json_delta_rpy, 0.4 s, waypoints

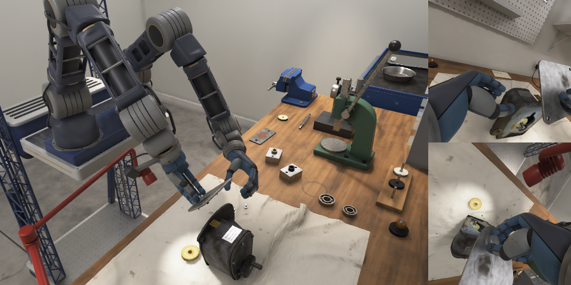R 764 -230 196, 76 -1 -65, -55 53 -65, 17, tips 13 24 104, 19 54 106, 3 54 104, -10 48 102. L 801 -110 157, 14 -93 -34, -99 -13 -5, 28, tips 12 -19 105, 17 -59 106, 4 -60 105, -10 -60 102. Camera 1123 -674 704, -48 70 -54, 83 56 -1

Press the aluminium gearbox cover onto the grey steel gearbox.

{"right": {"position": {"x": 0.2, "y": 0.4, "z": 0.4}, "rotation": {"roll": 0.0, "pitch": -0.1, "yaw": 0.0}, "grip": 0.03, "thumb": {"thumb_x": 3.1, "thumb_y": 25.9, "thumb_z": -10.0}, "index": {"index_x": -2.1, "index_y": -18.2, "index_z": -7.0}, "middle": {"middle_x": 1.1, "middle_y": -8.4, "middle_z": -3.5}, "ring": {"ring_x": 0.0, "ring_y": 0.6, "ring_z": 0.0}}, "left": {"position": {"x": 0.5, "y": -52.9, "z": -17.7}, "rotation": {"roll": -0.4, "pitch": -0.2, "yaw": 0.0}, "grip": 0.32, "thumb": {"thumb_x": 0.0, "thumb_y": -1.5, "thumb_z": 0.0}, "index": {"index_x": 0.0, "index_y": 1.0, "index_z": 0.0}, "middle": {"middle_x": 0.0, "middle_y": 1.9, "middle_z": 0.6}, "ring": {"ring_x": 0.0, "ring_y": 1.0, "ring_z": 0.0}}}
